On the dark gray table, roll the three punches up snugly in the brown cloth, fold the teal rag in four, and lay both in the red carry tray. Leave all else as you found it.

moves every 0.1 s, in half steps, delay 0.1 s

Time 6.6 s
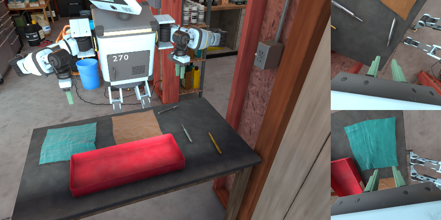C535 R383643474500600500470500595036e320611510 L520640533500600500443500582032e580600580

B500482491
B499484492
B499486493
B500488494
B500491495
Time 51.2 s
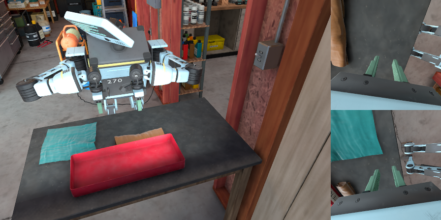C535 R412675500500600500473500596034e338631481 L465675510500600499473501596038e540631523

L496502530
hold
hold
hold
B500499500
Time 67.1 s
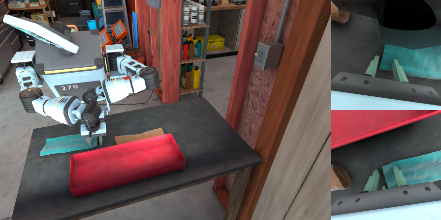C535 R414693450488598517404493475040e348636466 L409693469498598478404492475038e482628506

R496506499 L496506499
R492506497499500502487 L491504497499500502490
R487504496 L489504496
R487504496502500501490 L487502496499500502490
R487504496502500501490 L487504496499500502490
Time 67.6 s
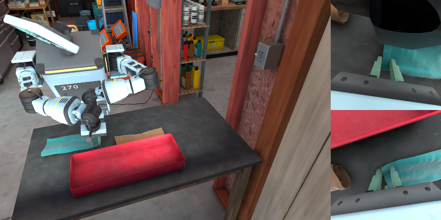C535 R413693450488598517404492474017e346636465 L408693468498598479404493474016e480628505

R491504497499500502495 L491504497500500500496
R492504497 L492504497
R492506497500500500500 L492504499500500500496
R492506497 L496504501500500500504
L498504499502500501490
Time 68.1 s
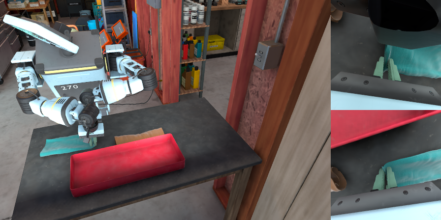C535 R410693450487598517404492474009e344636464 L405693467498598478404492474009e479628503

hold
L502504501500500500506
hold
hold
R500506500500500500497 L500504500503500499497
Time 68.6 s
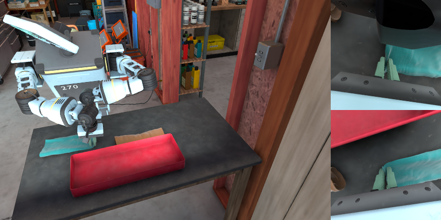C535 R410693450487598517404492474009e344636464 L405693467497597478404491474010e479628503

hold
hold
R500506500500500500497
R496502499 L499502502500500500497
R487486496501500498500 L488484498501500496500
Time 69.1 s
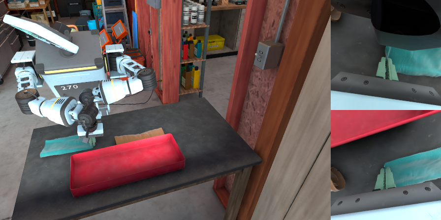C535 R410693450487598517404492474002e344636464 L405693467497598478404492474004e479628503

R476466490502500494500 L475464494502500494500
R462446487503502492500e443470475 L461446491503500492500
R454438487503502491507 L455438489503500491500e447456470
R444440484503500492500 L445440488503502492507e437454468
R437446479502500494500 L435448485502502494500
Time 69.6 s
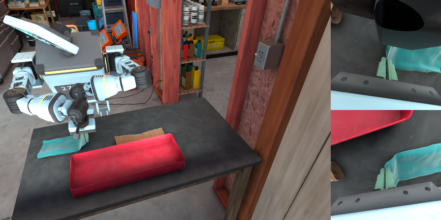C535 R401682448493598519403498474003e329630458 L396681465503598480403498474004e466619496

R428456476 L427462480
R418474475 L418476479
R418488475 L417492478
R422506476e427502492 L420508482e422500476
R431524479e434508497 L430526483
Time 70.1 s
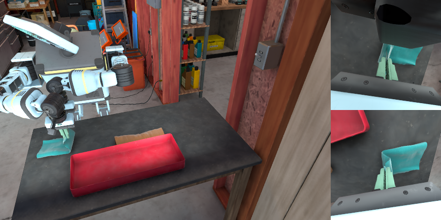C535 R380674442495598520403500474003e309629455 L376674459505598480403500475005e445616489

R441536480 L440540484
R447546482 L446548486
R449548483 L448550487
R454544485 L453546489
R465536486 L461540491
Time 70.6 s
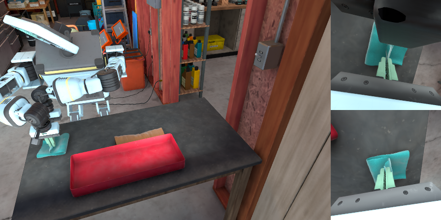C535 R365685438495598520403500474003e296635456 L360685455505598481403500475005e430623487

R480520491 L478524497
R493506496
hold
L499502502502500501500
hold
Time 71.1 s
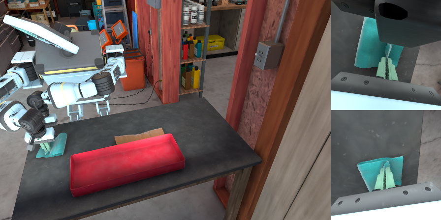C535 R361689437494598520403500474003e293636456 L356689454505598480403500475005e427625487

hold
R503500497500500500533 L501502503500500500531
hold
hold
hold
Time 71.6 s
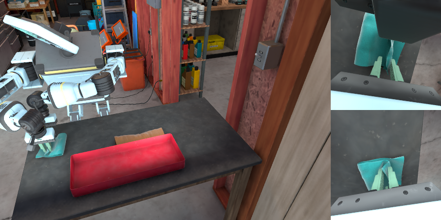C535 R361689437494598520403500474028e294636456 L356689455505598480403500475036e426625487

hold
hold
L500498500
L494478498
L494456498
L524450510e530468504
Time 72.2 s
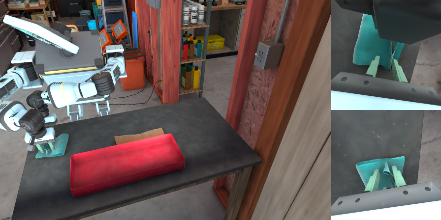C535 R361689437494598520403500474036e294636456 L356686454505598480403500475036e426623487

R497496501e496494501 L564458523e570466506
R496482499e493484502 L595472532e599476512
R492468497498500499504 L610484537e614486519
R485462508496500499500 L616494537
R482458517492500497511 L616496532503504499506
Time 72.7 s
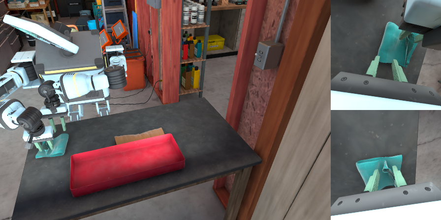C535 R360684437495598519403500474040e291632456 L377677461505598480403500475036e452618491

R482470528485500495500 L597496526506526500500
R486486535479500493506e473494506 L574496518508552501507e583502541
R487496538479500493500e456494511 L559498511509570499500e570500536
R489500532483500494500 L554498510509578497507
R494500517491500497500 L554498508511580497500
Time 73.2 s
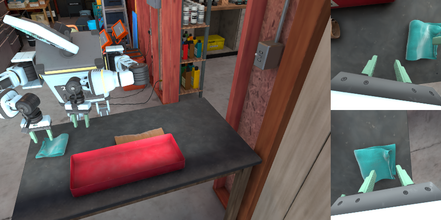C535 R356679445500600503403500474057e281630459 L399676466498599485401500516055e474619501

L557500506510580495507
R500500500 L555500506508580494500
L553498505509580492506e532502525
L556496504507580492500e526498523
L554496503505576491503e521502520
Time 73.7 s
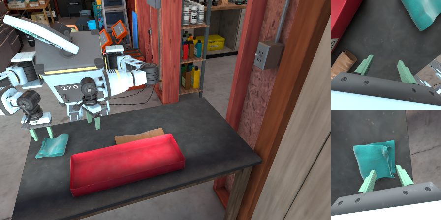C535 R355679446500600500403500474057e280630459 L414676468496600497439500579069e484622508

L544498502503560492500e516498516
L529500501502542494500e509500509
L515500501501522496500e503502503
Le500502500
hold
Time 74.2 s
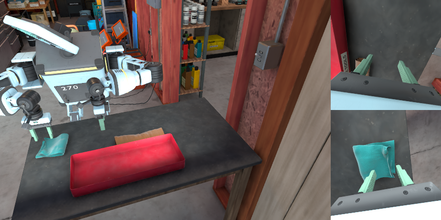C535 R355679446500600500403500474057e280630459 L423675468500600500476500597072e487622511

L499500502500500500500
R500504500500502500504
R497522497501508496500 L500500500
R492542493503516492503
R491552491501518490500
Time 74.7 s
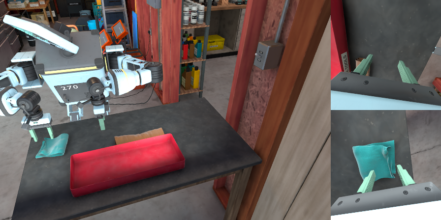C535 R355682446502600501402502479064e278633460 L423675469500600500476500597072e487622511

R494550492501516490500
R497542497
R498532499
R500518500
R500508500
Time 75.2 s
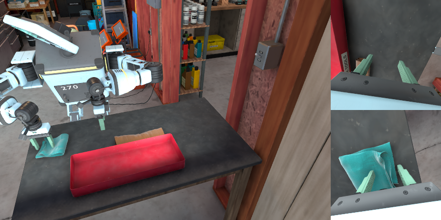C535 R353693445507600501401507488064e275638461 L423675469500600500476500597072e487622511

hold
hold
R506506500501500498488
R512506502501500498475
R518506504501500498500
R520506504501500498490
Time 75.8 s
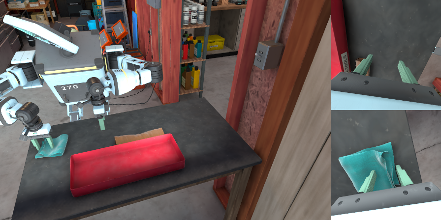C535 R354693445507600501401507488041e277639461 L423675469500600500476500597072e487622511

R518506504500500500490
R516506503500500500490e515496494
R514506503500500500490
R514508503500500500490
R508508501502500501493
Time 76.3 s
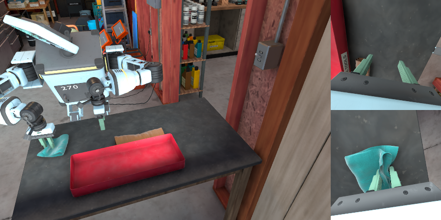C535 R359693445508600500401508488018e280638459 L423675469500600500476500597072e487622511

R504508501
hold
hold
R500508500500500500497
hold
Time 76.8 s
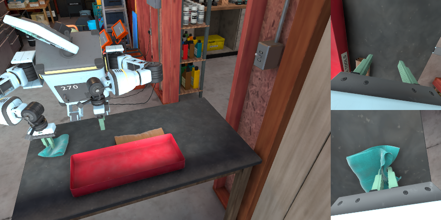C535 R360693445508600501401508488010e280638459 L423675469500600500476500597072e487622511

R499508502501498503497
hold
R502506501500500500500
R508490503500500500500
R516468503500500500497
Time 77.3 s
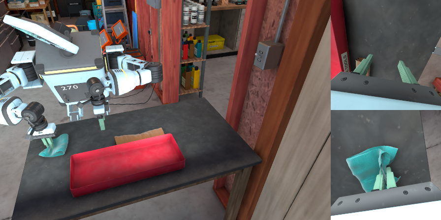C535 R360693445508600501401508488006e281638459 L423675469500600500476500597072e487622511

R524446504
R527434503
R529430501
R531432496e539460492
R538434487499498502507e547456492
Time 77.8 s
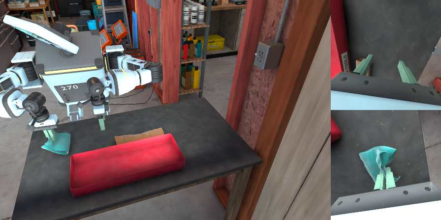C535 R367677446508600501401508488004e288630457 L423675469500600500476500597072e487622511

R544436477499496504500
R552442465499494504500
R558448452501492504500
R561450444498492506500
R561452444498492506500
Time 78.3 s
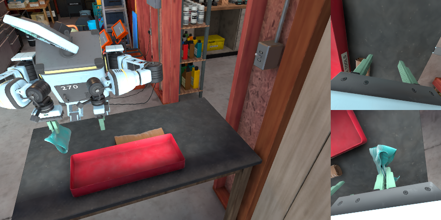C535 R380661436505600502402505483005e308620456 L423675469500600500476500597072e487622511

R558454446497492503500
R556456445497492503500
R550462451497492503500
R540470461497494503500
R523484476
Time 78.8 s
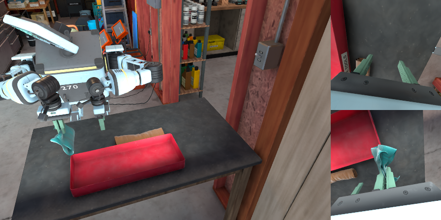C535 R395649422501600501403501476005e333613461 L423675469500600500476500597072e487622511

R509494491
hold
hold
hold
hold
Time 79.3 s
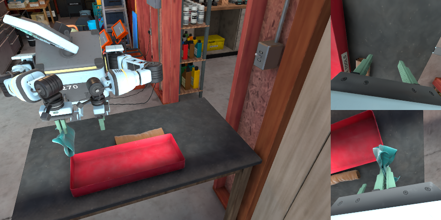C535 R397648420500600500403500475005e335612462 L423675469500600500476500597072e487622511

B501502500
B504507501
B508514503
B511520505
R504502499501498503500 B514525505
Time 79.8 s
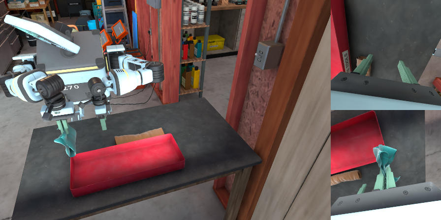C535 R402648419501600500403501475005e342612460 L428675468500600500475500597072e493622510

B516530506
B518533507
B519534507
B519534507
B519534507
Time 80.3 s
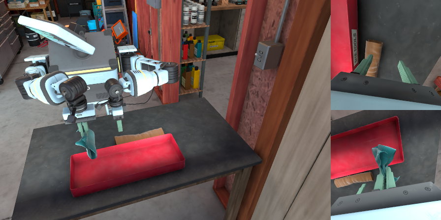C535 R425648415500600500404500472005e365612455 L449675465500600500473500596072e514622509

B518532507
B516529506
B513525505
B510519504
B507513503
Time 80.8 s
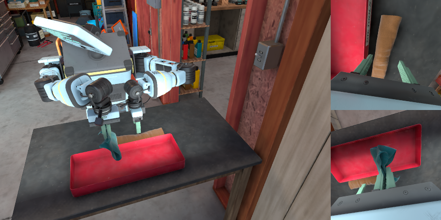C535 R446648413499600500405500469005e384612451 L470675462500600500470500596072e532622508

B504507501
hold
hold
hold
hold
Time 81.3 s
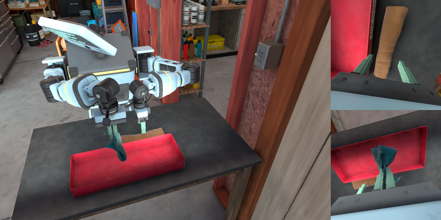C535 R449648412500600500405500469005e386612451 L472675462500600500470500595072e534622508

hold
hold
hold
hold
R500504500
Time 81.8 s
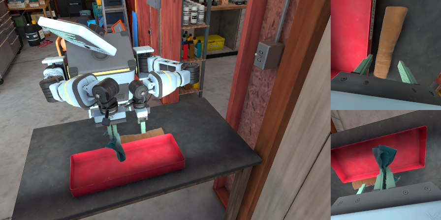C535 R449648412500600500405500469005e386612451 L473675462500600500470500595072e534622508

R498522499501500498500
R496544499502500494500
R492566497503500492500
R490578499503500491500
R484576497504500489500
